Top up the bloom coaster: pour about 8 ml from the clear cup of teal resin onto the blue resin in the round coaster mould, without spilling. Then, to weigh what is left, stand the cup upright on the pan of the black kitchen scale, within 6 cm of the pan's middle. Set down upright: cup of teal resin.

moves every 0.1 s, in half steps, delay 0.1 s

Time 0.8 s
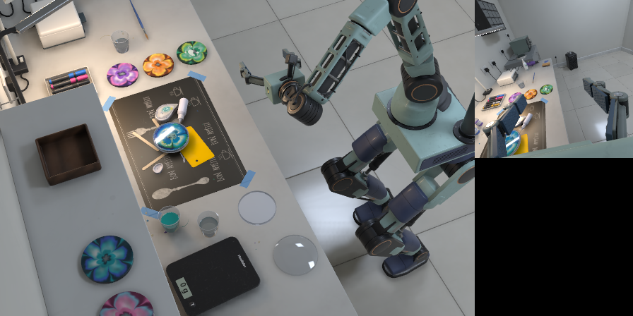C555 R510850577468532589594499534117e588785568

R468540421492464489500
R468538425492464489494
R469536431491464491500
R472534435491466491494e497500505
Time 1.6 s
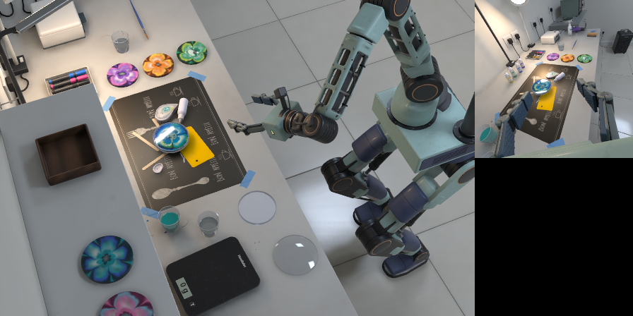C555 R496868543434549557562493578094e583787566

R469536435491466491500
R469536435491466491500
R468540434491464491500
R467540432491466491500e470516513
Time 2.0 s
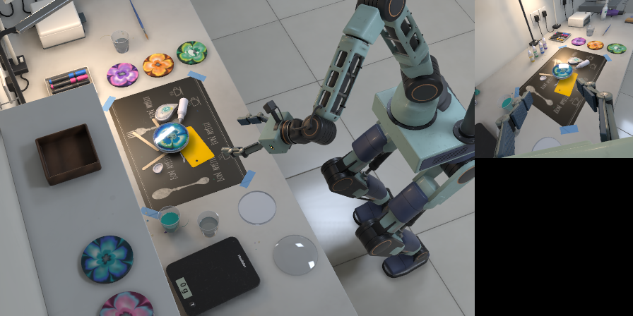C555 R489876529426557535539494592094e581788566

R462546427492466489500
R457550424492466489500
R453552424491468491500
R449556427492470493500
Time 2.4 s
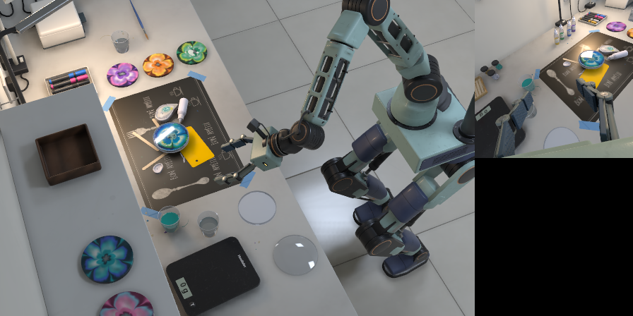C555 R482885514425564516517496598094e572793568

R444560431494478494500
R442560439496490498500e432566474
R442558452e438566471
R446552470499498502500e453558474
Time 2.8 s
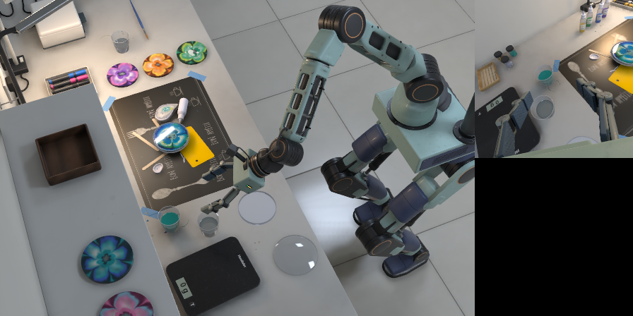C555 R468899498427568501501500600094e558805564

R460536485
R474524497
R487514500
hold
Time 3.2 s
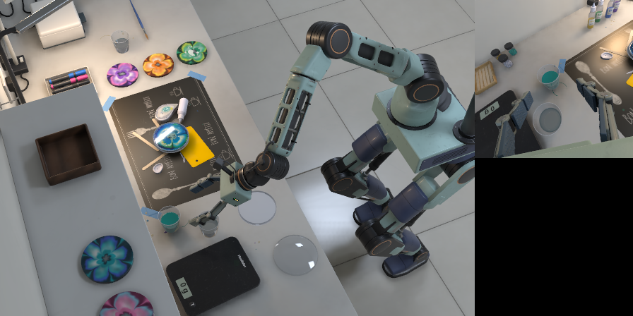C555 R461906495426568501501500600094e550815560

hold
R499498502
hold
R497502501
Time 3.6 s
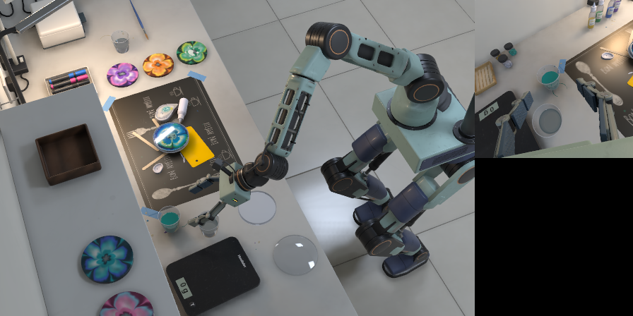C555 R460907495426567500501500600094e550815560

R492506498
R485512494
R473522492
R457532490500500500495
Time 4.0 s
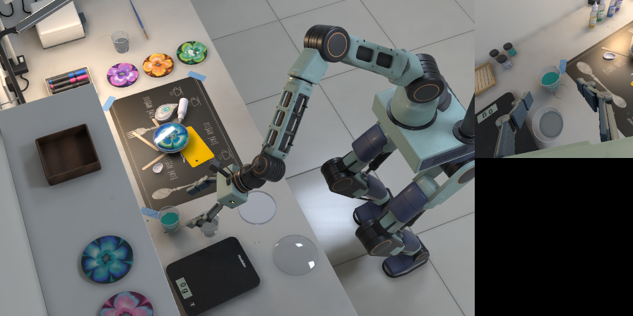C555 R458908494426567501501500600094e549817559

R450540491
R449544493500500500490
R456538497e475550491
R467528498499500502487
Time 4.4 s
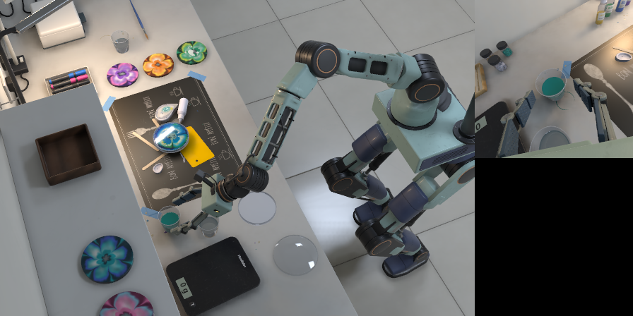C555 R447918492427568501501500600082e544827555

R477518501
R487512500
R495506502
R497500501
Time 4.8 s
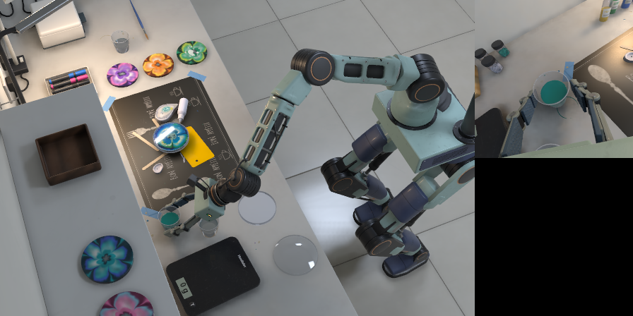C555 R443922492426567501501500600071e541833554

hold
R500500500500500500482
hold
hold
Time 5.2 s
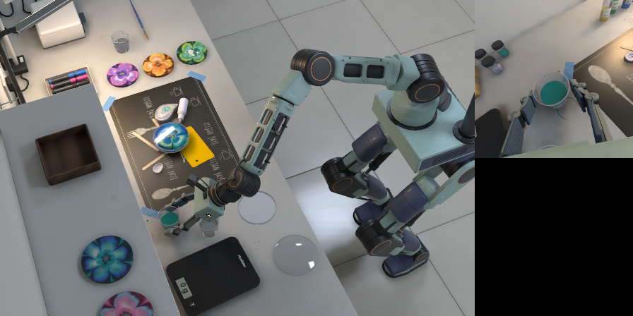C555 R442922492426567501501500600064e541833554

R498500499
hold
R500502500
R500502500500500500497
R500502500500500500497
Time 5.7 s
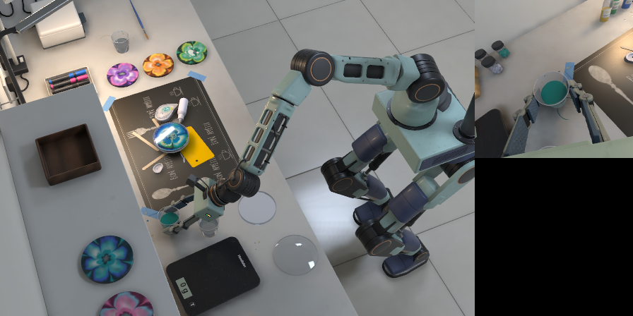C555 R442922492426567501501500600056e541834554

hold
hold
hold
R502490501
R501478503
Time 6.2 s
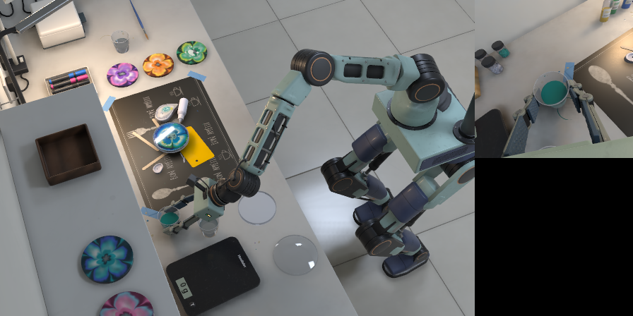C555 R442922492426567501501500600055e541834554

R498454512500502500500
R497440526500506500500
R498428549500512500500
R499432568498520499500e516458534
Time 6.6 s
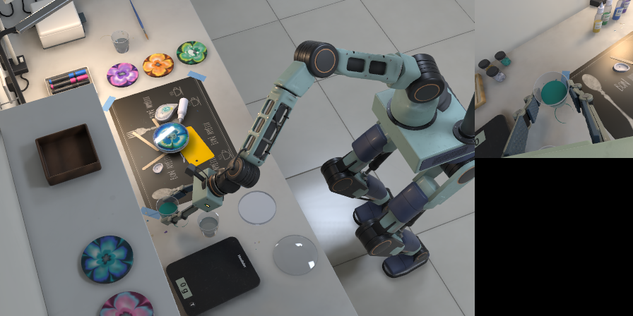C555 R442911497426567503504500600055e543828556

R497444585493526496500e514464542
R498460590488530493500e512470545
R499472586482530490500e510478549
R499480581479528488500
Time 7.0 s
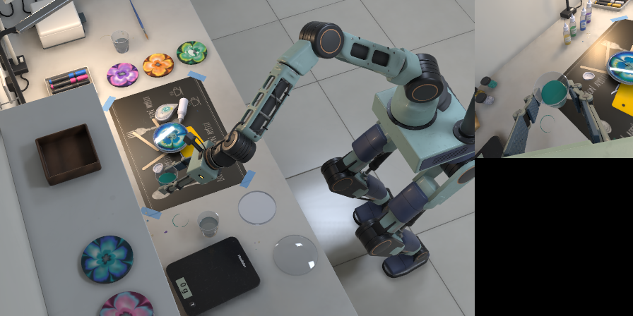C555 R442900515430570513524507597055e546819565

R497490576475526487500
R497492576475524487500
R497498576476522485500
R498502579475520484500e501508564
